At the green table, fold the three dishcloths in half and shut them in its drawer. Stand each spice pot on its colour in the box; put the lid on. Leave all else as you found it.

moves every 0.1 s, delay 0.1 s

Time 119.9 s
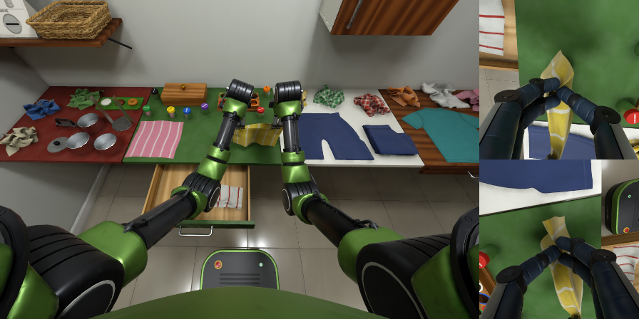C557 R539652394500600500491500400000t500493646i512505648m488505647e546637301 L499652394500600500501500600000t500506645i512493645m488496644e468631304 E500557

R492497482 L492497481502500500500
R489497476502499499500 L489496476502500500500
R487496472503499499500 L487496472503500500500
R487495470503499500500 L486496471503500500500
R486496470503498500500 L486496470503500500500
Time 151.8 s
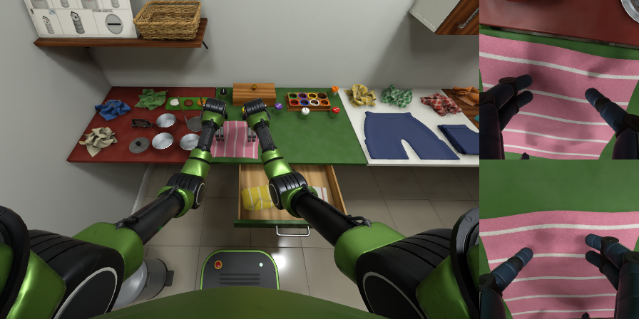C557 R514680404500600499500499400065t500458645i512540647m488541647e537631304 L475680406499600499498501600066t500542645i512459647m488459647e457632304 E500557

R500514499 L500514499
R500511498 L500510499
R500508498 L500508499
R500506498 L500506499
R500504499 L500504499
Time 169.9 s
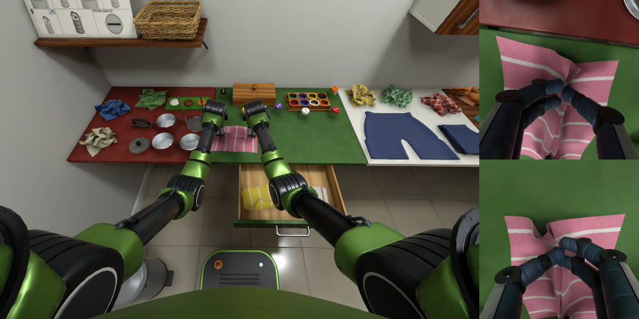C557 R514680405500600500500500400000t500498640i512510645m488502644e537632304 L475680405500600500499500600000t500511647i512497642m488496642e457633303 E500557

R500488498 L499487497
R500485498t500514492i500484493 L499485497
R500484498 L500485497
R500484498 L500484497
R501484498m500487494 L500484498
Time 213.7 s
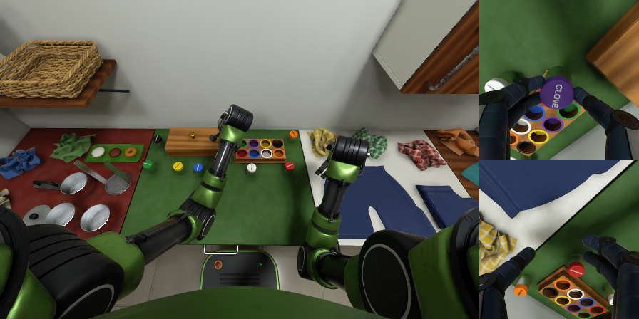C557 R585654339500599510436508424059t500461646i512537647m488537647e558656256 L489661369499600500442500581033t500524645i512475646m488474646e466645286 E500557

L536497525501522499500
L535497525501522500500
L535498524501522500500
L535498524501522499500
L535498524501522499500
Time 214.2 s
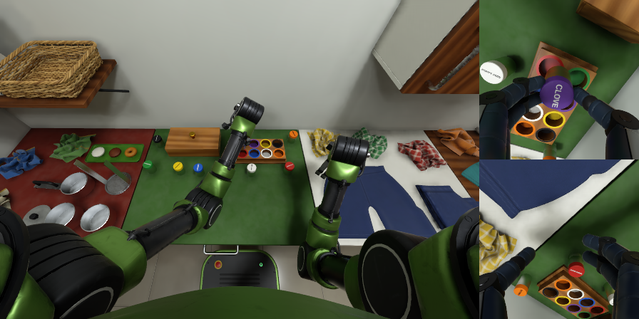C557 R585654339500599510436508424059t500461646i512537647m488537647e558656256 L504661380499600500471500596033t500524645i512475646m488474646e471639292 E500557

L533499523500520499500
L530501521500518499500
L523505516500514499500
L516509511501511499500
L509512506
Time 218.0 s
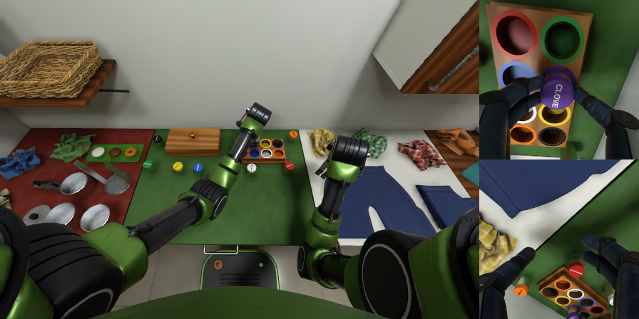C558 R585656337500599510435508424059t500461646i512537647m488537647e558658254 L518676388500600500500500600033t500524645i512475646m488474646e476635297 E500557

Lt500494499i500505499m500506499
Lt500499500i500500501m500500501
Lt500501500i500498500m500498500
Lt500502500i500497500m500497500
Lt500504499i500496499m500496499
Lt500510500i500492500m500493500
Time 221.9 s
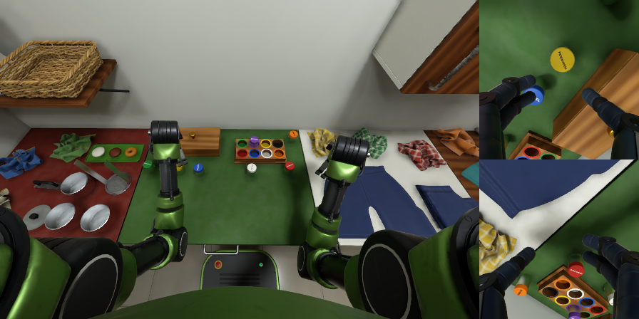C558 R585655337500599510435508424059t500461646i512537647m488537647e558658255 L435662354501600501453500588057t500538645i512463646m488463646e444656267 E500557

L490515495
L496511498
L499506499
hold
hold
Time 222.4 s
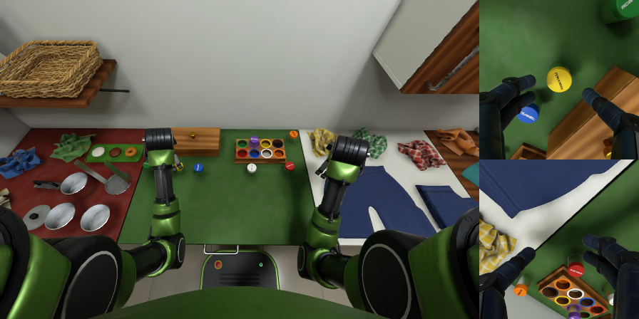C558 R585655337500599510435508424059t500461646i512537647m488537647e558658255 L430668352500600500451500587057t500538645i512463646m488463646e443657263 E500557

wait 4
L501499500
hold
hold
hold
L500503499
L500507499
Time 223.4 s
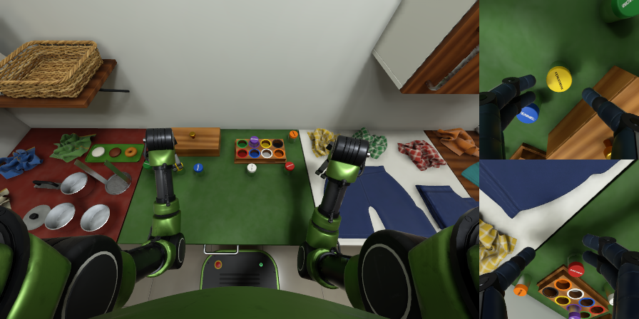C558 R585655337500599510435508424059t500461646i512537647m488537647e558658255 L430668352500600501451499587057t500538645i512463646m488463646e443657263 E500557

L500513499
L500518500
L500521500
L500522501
L499519500
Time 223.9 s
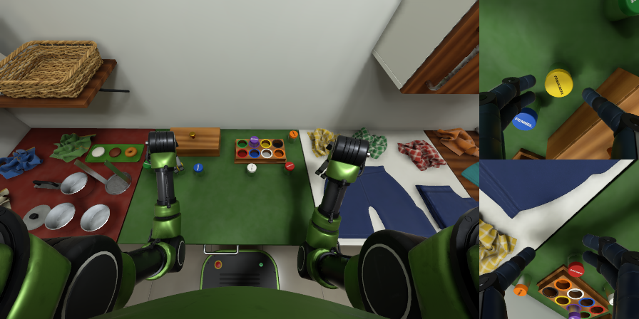C558 R585655337500599510435508424059t500461646i512537647m488537647e558658255 L430673353500600500451499587057t500538645i512463646m488463646e444657261 E500557

L499515500
hold
hold
L500501499
hold
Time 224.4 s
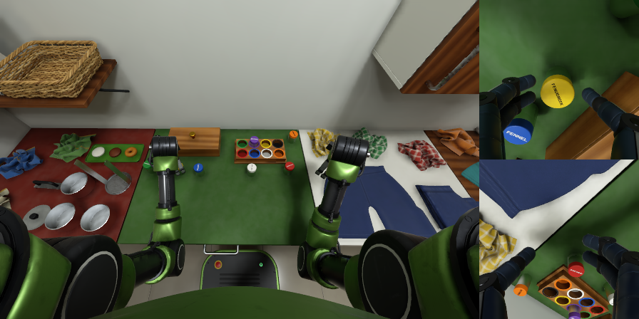C558 R585655337500599510435508424059t500461646i512537647m488537647e558658255 L430678353500600500451499587057t500538645i512463646m488463646e444658259 E500557

hold
Lt500495500i500505500m500505500
hold
Lt500495500i500505500m500505500
Lt500495500i500505500m500505500
Lt500495500i500505500m500505500
Lt500495500i500505500m500505500
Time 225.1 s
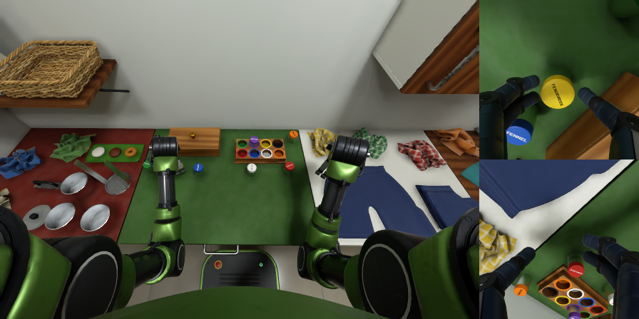C558 R585655337500599510435508424059t500461646i512537647m488537647e558658255 L430679353500600501451499587047t500532645i512468647m488468647e444658258 E500557

Lt500495500i500505500m500505500
Lt500495500i500505500m500505500
Lt500495500i500505500m500505500
Lt500498500i500501500m500501500
Lt500493498i500505499m500505499
Lt500488496i500508498m500509498
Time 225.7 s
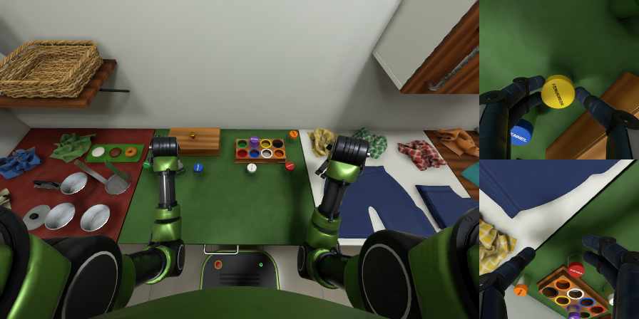C558 R585655337500599510435508424059t500461646i512537647m488537647e558658255 L430678353500600501451499587035t500526646i512474647m488474647e444658259 E500557

Lt500486495i500510497m500510497
Li500511497m500512497
Li500512497
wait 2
L500493499
L500485500
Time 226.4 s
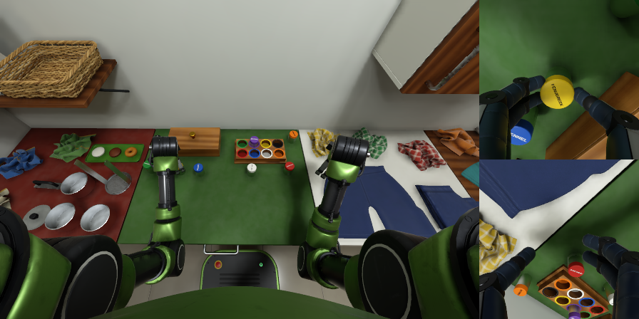C558 R585655337500599510435508424059t500461646i512537647m488537647e558658255 L430678353500600500451500587033t500525645i512475647m488474647e444658259 E500557

L500473500
L500464499
L500458499
L501456499
L507460501499501500500
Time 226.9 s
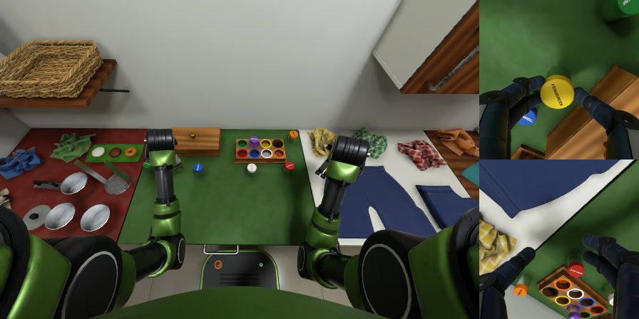C558 R585655337500599510435508424059t500461646i512537647m488537647e558658255 L430669353500600501451499587033t500525645i512475647m488474647e443657263 E500557

L515465504499502500500
L528475509500504500500
L539483513500505500500
L550491517500507500500
L556495519500508499500
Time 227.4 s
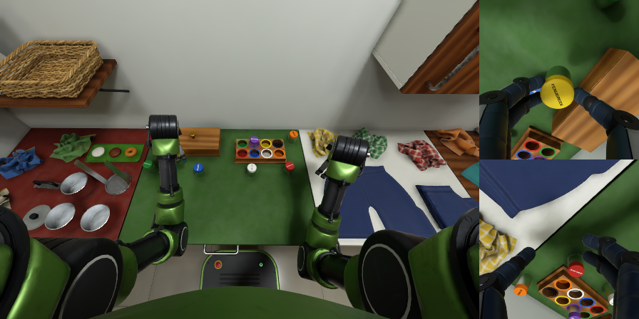C557 R585654339500599510436508424059t500461646i512537647m488537647e559656256 L439655357500600500453500589033t500525645i512475647m488474647e445653272 E500557

L559498520500509499500
L560499520500509499500
L560500520500509500500
L560499520500509500500
L560499520500509500500
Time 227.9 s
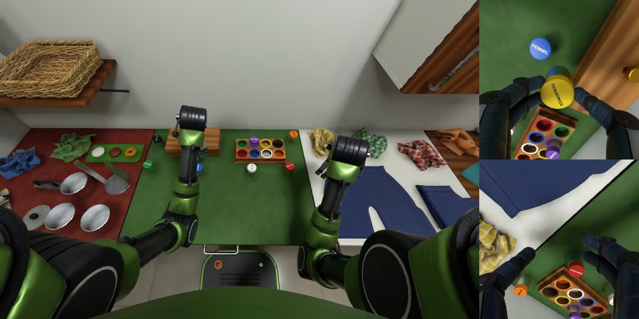C557 R585654339500599510436508424059t500461646i512537647m488537647e559656256 L461654365500600500464500593033t500525645i512475647m488474647e452650280 E500557

L560499520501509499500
L560499520501509499500
L560499520501508499500
L560499520500508499500
L560499520500508500500
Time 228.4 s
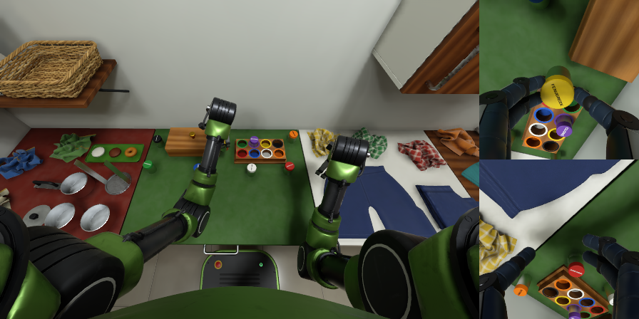C557 R585654339500599510436508424059t500461646i512537647m488537647e558656256 L485654373500600500475500597033t500525645i512475647m488474647e461645287 E500557

L560499520500509500500
L560499520501509500500
L560498520501509499500
L560498519501509499500
L559498520500509499500
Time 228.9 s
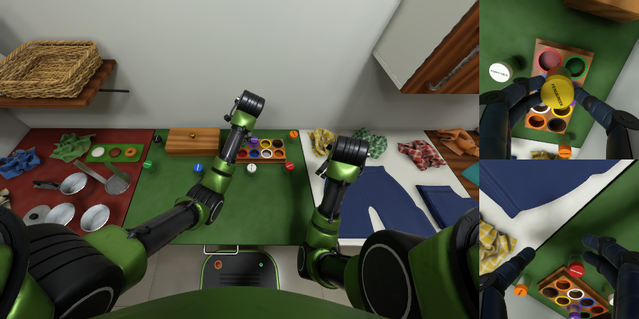C557 R585654338500599510436508424059t500461646i512537647m488537647e558656256 L508654381499600500487500599033t500525645i512475647m488474647e472637295 E500557

L558499519500509499500
L553501518500508499500
L545505515501507499500
L532510510
L520515506501503499500
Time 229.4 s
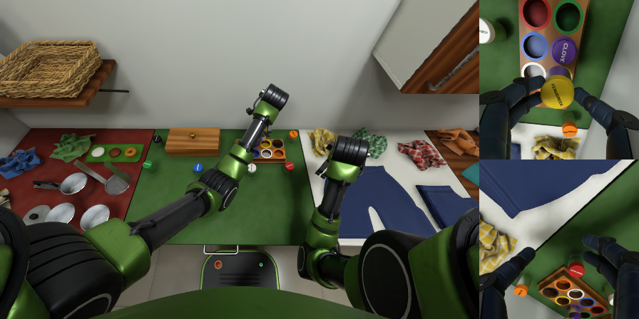C557 R585654338500599510436508424059t500461646i512537647m488537647e558656256 L529655389500600499498501600033t500525645i512475647m488474647e483626302 E500557

L510519502
L504522501
L501520500
L499517499t500488497m500512496
hold
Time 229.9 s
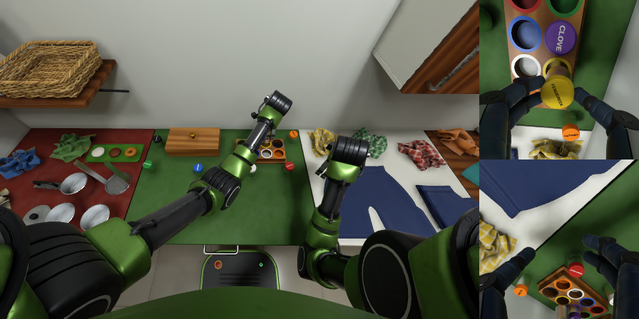C557 R585654338500599510436508424059t500461646i512537647m488537647e558656256 L534662390500600500500500600033t500525645i512475647m488474647e485624303 E500557

hold
hold
hold
L499499499
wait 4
L498499499
hold
hold
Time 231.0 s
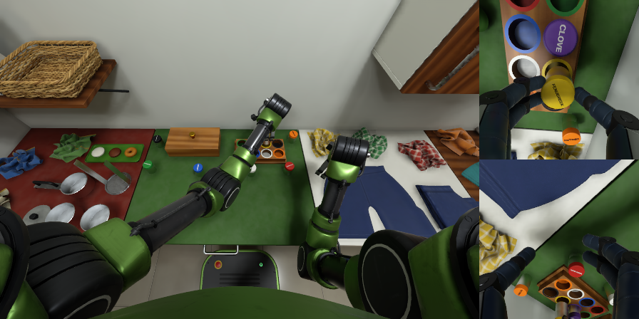C557 R585654338500599510436508424059t500461646i512537647m488537647e558656256 L533665390500600500500500600033t500525645i512475647m488475646e485625302 E500557

L498500498
L498502497
L498504496
L498505497
L499507498
L499509499
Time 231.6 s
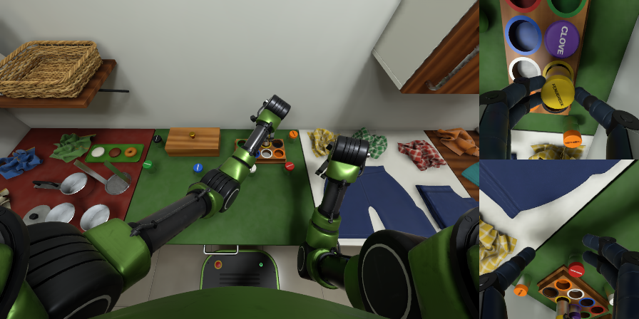C557 R585654338500599510436508424059t500461646i512537647m488537647e558656256 L533666389500600500500500600033t500525645i512475647m488475646e484626301 E500557

L499512499
L499513499
L499512499
L499511499
L499509499
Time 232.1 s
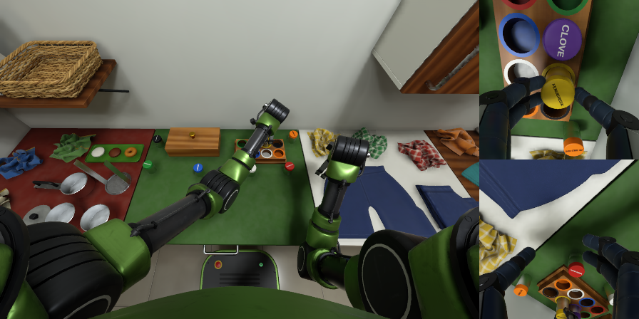C557 R585654338500599510436508424059t500461646i512537647m488537647e558656256 L533671389500600500500500600033t500525645i512475647m488475646e484627301 E500557

L499507499
L499504499
hold
hold
hold
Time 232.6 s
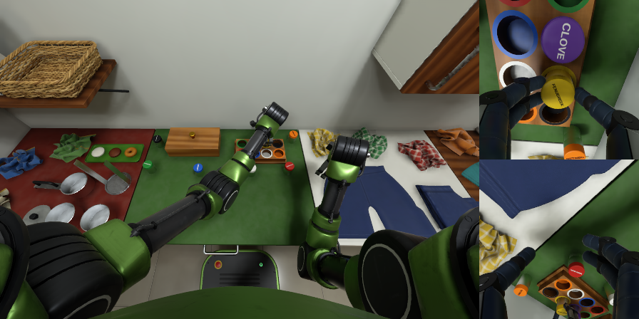C557 R585654338500599510436508424059t500461646i512537647m488537647e558656256 L533674389500600500500500600033t500525645i512475647m488475646e484627301 E500557

L499500499t500491498i500508498m500508498
Lt500497499i500503499m500503499
Lt500501500i500499500m500499500
Lt500502500i500498500m500498500
Lt500503500i500497500m500497500
Lt500504500i500496500m500496500
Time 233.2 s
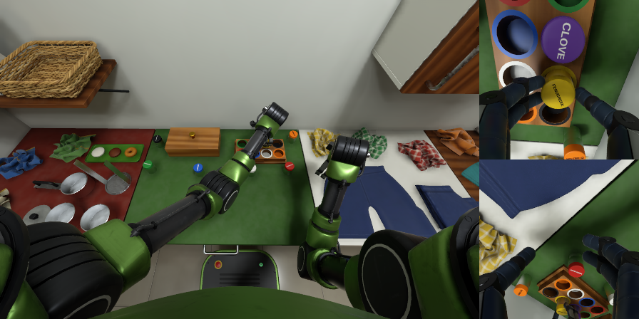C558 R585656337500599510435508424059t500461646i512537647m488537647e558658254 L534676388500600500500500600037t500527645i512474647m488473646e484629300 E500557

Lt500508500i500492500m500492500
Lt500506500m500494500
hold
Li500498500
hold
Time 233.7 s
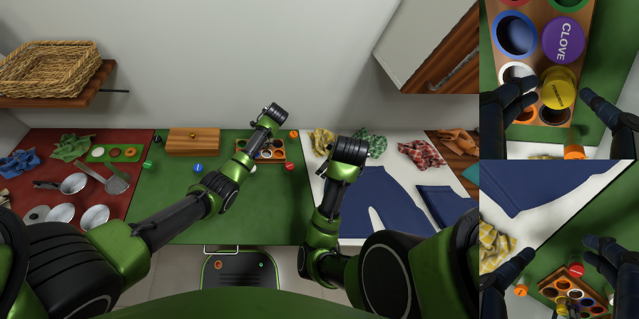C557 R585654338500599510436508424059t500461646i512537647m488537647e558656256 L533674389500600500500500600052t500535645i512466647m488466646e484627301 E500557

hold
L499493499
L499486499
L499476499
L498469499
L493467499500499500500
L484469499500498500500
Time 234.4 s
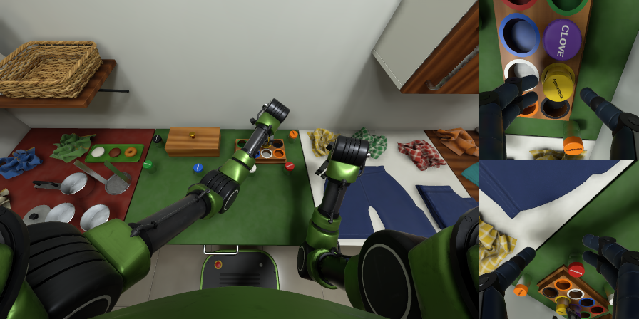C557 R585654338500599510436508424059t500461646i512537647m488537647e558656256 L533669389500600500500500600052t500535645i512466647m488466646e484627301 E500557

L470476500500497501500
L458483500500495500500
L447490500500494500500
L439494501500493500500
L436496500500492500500
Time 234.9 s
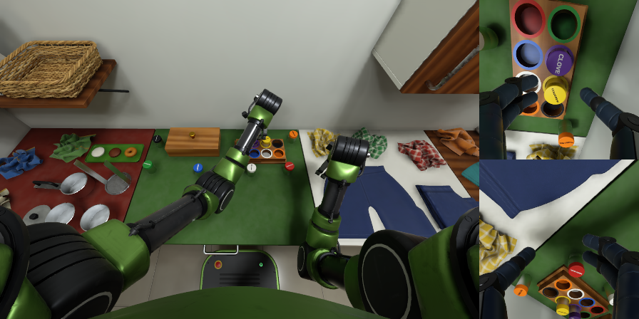C557 R585654338500599510436508424059t500461646i512537647m488537647e558656256 L522660390500600500495500600052t500535645i512466647m488466646e479629301 E500557

L434496500500492500500
L434497500500492500500
L433497501500492501500
L433497501500492501500
L434497501500492501500
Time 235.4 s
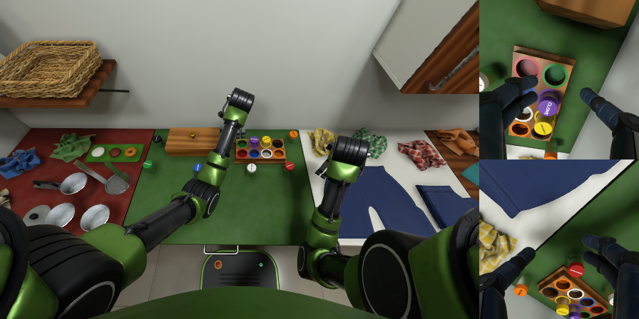C557 R585654338500599510436508424059t500461646i512537647m488537647e558656256 L497659390501600501485499599052t500535645i512466647m488466646e468636299 E500557

L434497500499492500500
L434497500500492500500
L434497501500492500500
L434497501500492500500
L434498501500493500500
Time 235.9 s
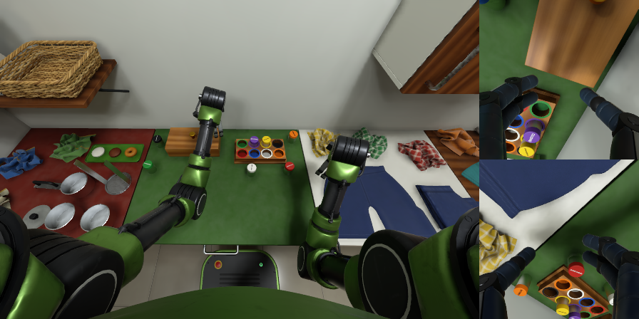C557 R585654338500599510436508424059t500461646i512537647m488537647e558656256 L472658391500600501474500597052t500535645i512466647m488466646e458639298 E500557

L434497501500493500500
L434497500500492501500
L435497500500492501500
L437499500500492501500
L439500500500493500500
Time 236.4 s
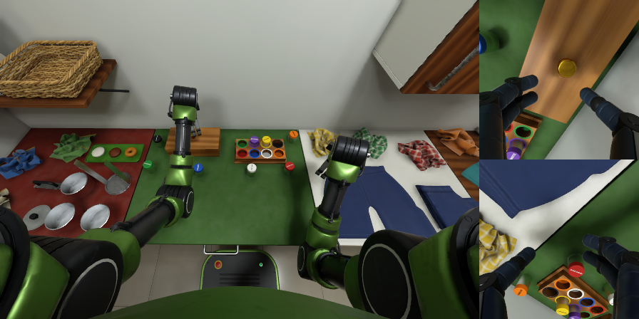C557 R585654338500599510436508424059t500461646i512537647m488537647e559656256 L446657392500600500464500593052t500535645i512466647m488466646e448640298 E500557

L441501500500493500500
L443502500500493500500
L445503500500493501500
L446504500500493501500
L446504500500493500500
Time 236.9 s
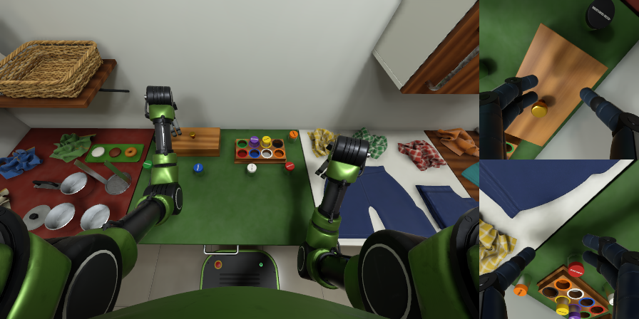C557 R585654338500599510436508424059t500461646i512537647m488537647e559656256 L423658392500600500455500590052t500535645i512466647m488466646e439639299 E500557

L446504500500493500500
L449505500501494500500
L454507500501495501500
L463511499500496501500
L474515499500497500500
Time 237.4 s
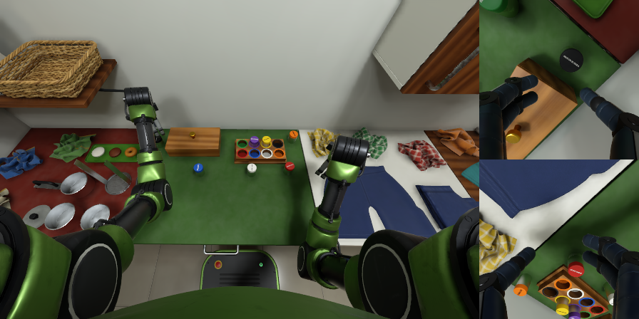C557 R585654338500599510436508424059t500461646i512537647m488537647e559656256 L403660393500600500448500585052t500535645i512466647m488466646e431637300 E500557

L485516499500498500500
L493515499
hold
L500505499
hold
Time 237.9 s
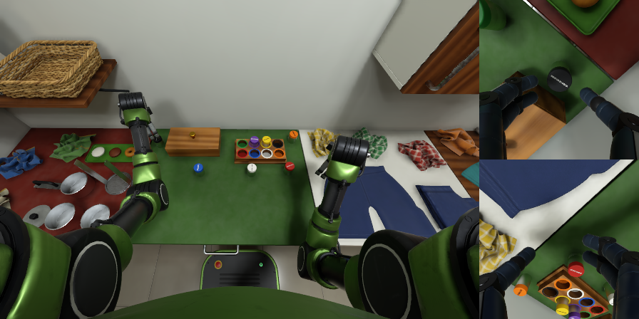C557 R585654338500599510436508424059t500461646i512537647m488537647e559656256 L396666393500600500445500584052t500535645i512466647m488466646e429637299 E500557

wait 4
L501499499
hold
hold
L501502499
L501506500
L501512500
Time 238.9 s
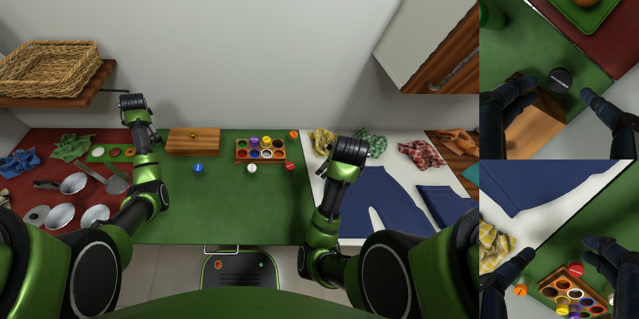C557 R585654338500599510436508424059t500461646i512537647m488537647e559656256 L396666393500600500445500584052t500535645i512466647m488466646e429637299 E500557

L501517501
L500521501
L500521501
L500519501
L500515500
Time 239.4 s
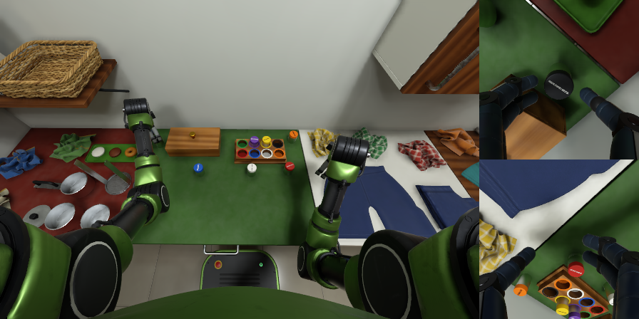C557 R585654338500599510436508424059t500461646i512537647m488537647e559656256 L397672394500600500445500584052t500535645i512466647m488466646e429638298 E500557

hold
hold
hold
hold
Lt500496500i500504500m500504500
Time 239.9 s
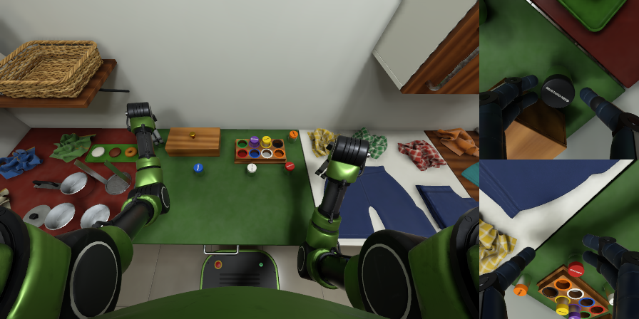C557 R585654338500599510436508424059t500461646i512537647m488537647e559656256 L397677394500600500445500584052t500535645i512466647m488466646e430639298 E500557

Lt500495500i500505500m500505500
Lt500495500i500505500
Lt500495500i500505500m500505500
Lt500495500i500505500m500505500
Lt500495500i500505500m500505500
Lt500495500i500505500m500505500
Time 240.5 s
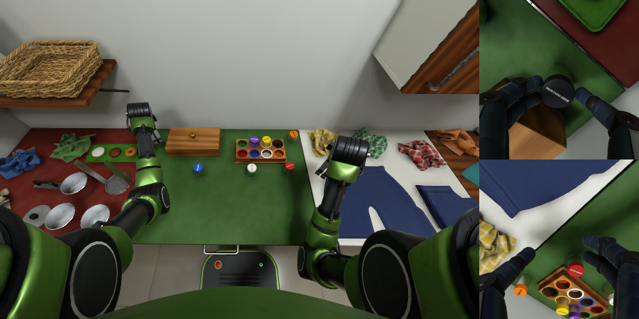C557 R585654338500599510436508424059t500461646i512537647m488537647e559656256 L397677394500600500445500584038t500528645i512472647m488472646e430639298 E500557

Lt500499500i500501500m500501500
Lt500495498i500504499m500504499
Lt500489497i500508498m500507498
Lt500486495i500511496m500510497
Li500511497
Lt500487496i500511497m500511497
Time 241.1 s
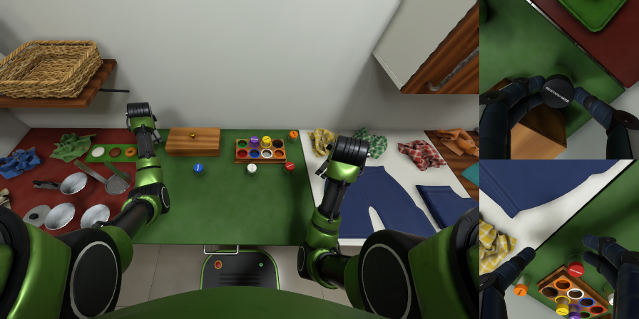C557 R585654338500599510436508424059t500461646i512537647m488537647e559656256 L397677394500600500445500584033t500525645i512475647m488474646e430639298 E500557

hold
Lt500488497i500512497
hold
hold
L501493499
L501485499
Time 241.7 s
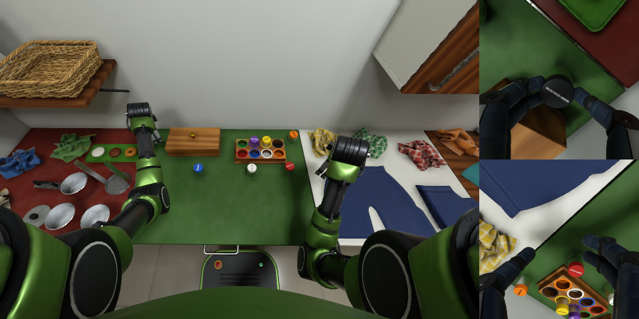C557 R585654338500599510436508424059t500461646i512537647m488537647e559656256 L397677394500600500445500584033t500525645i512475647m488475646e430639298 E500557

L500474500
L500465500
L500459499
L502457499
L508459498500501500500
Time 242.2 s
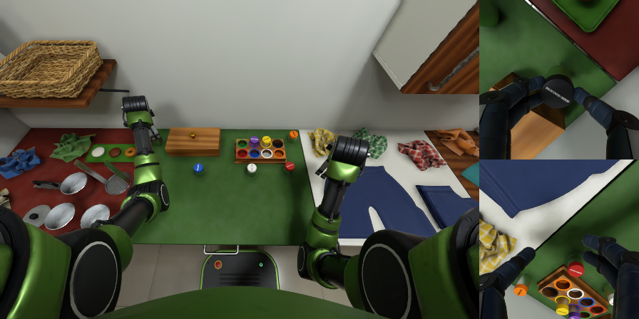C557 R585654338500599510436508424059t500461646i512537647m488537647e559656256 L397668394500600500445500584033t500525645i512475647m488475646e429637299 E500557

L518463498500502500500
L531469497500504500500
L543474496500505500500
L552478495500506500500
L556481495500506500500
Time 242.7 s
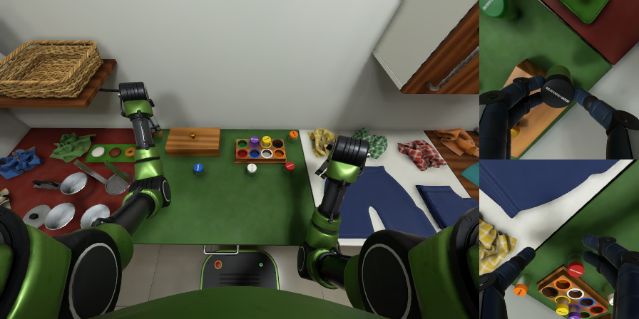C557 R585654338500599510436508424059t500461646i512537647m488537647e559656256 L404654393500600501448500586033t500525645i512475647m488475646e431636302 E500557

L559484495500507500500
L560488495499507500500
L561492496499507500500
L561495496500507500500
L561498497500507499500
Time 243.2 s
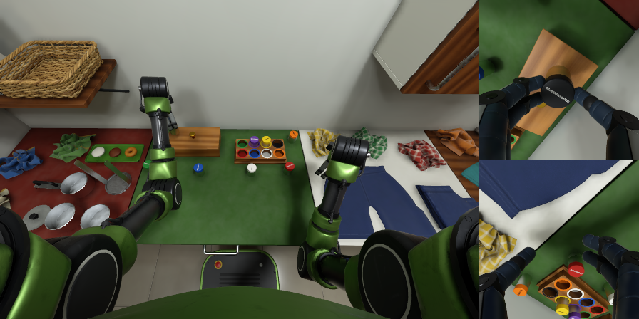C557 R585654338500599510436508424059t500461646i512537647m488537647e559656256 L426649392499600500456499590033t500525645i512475647m488475646e440637302 E500557

L561499497500507499500
L561499497500507499500
L561499497500508500500
L561500497500508500500
L561501497500507500500
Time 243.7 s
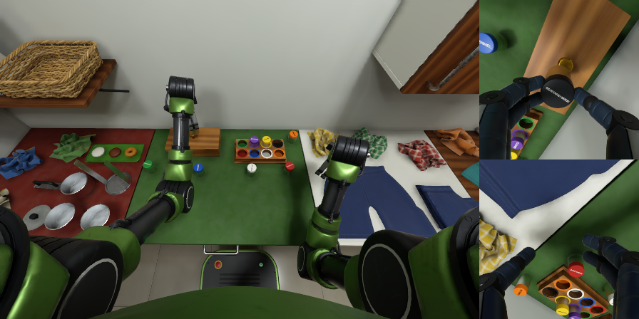C557 R585654338500599510436508424059t500461646i512537647m488537647e559656256 L448648391500600500464500593033t500525645i512475647m488475646e450638301 E500557

L561502497500507499500
L561502498500507499500
L561503498500507499500
L561503498500507500500
L561503498500506500500
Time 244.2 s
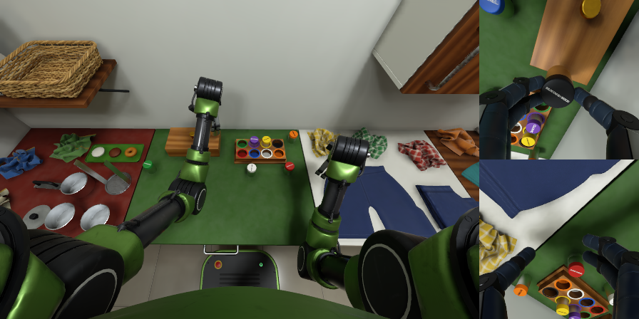C557 R585654338500599510436508424059t500461646i512537647m488537647e558656256 L474649391500600500474500597033t500525645i512475647m488475646e460636301 E500557

L561503497500506500500
L561503497500506499500
L560503497500507499500
L560503498501507499500
L560504498501507500500
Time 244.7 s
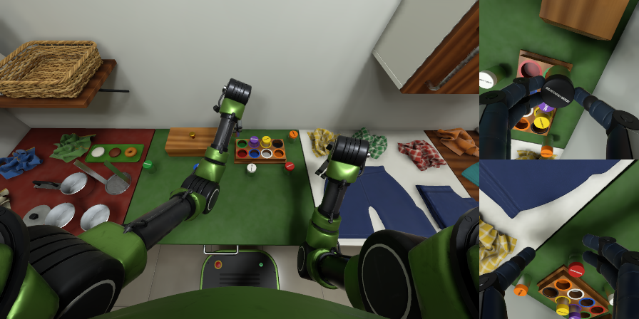C557 R585654338500599510436508424059t500461646i512537647m488537647e558656256 L498651390500600500482500598033t500525645i512475647m488475646e470633302 E500557

L561503498501507500500
L561503497500507500500
L560503498500506499500
L560503498500506499500
L560502499500505499500
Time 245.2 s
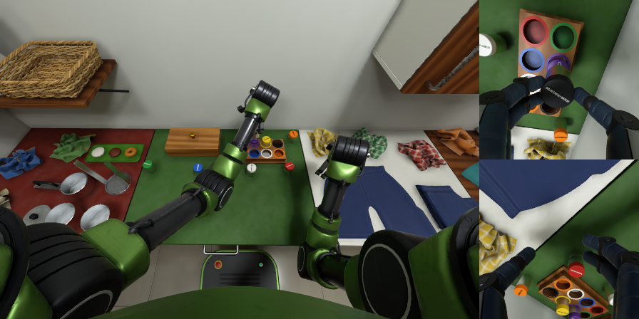C557 R585654338500599510436508424059t500461646i512537647m488537647e558656256 L519652390500600500491500600033t500525645i512475647m488475646e481627303 E500557

L559502499500505499500
L553504499501505499500
L544508499501504500500
L530513499
L518517499
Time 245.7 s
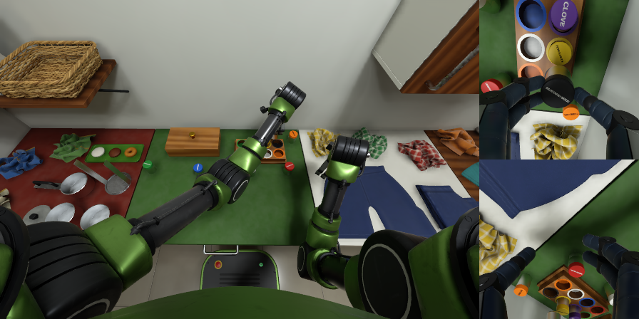C557 R585654338500599510436508424059t500461646i512537647m488537647e558656256 L544655390500600500498500600033t500525645i512475647m488475646e492617305 E500557

L507520499
L502521499
L500519499
L499515499
L499509499
